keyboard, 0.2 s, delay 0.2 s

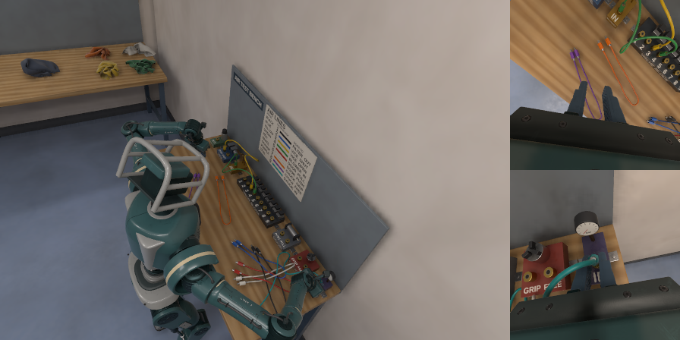R 446 1264 607, 61 72 34, 48 1 -88, 14. L -134 1059 1137, 15 96 24, 85 0 -53, 27. Base. Camera 1344, 9 70 71, 99 -13 0

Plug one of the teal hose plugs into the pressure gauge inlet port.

R> a1 f1 x14
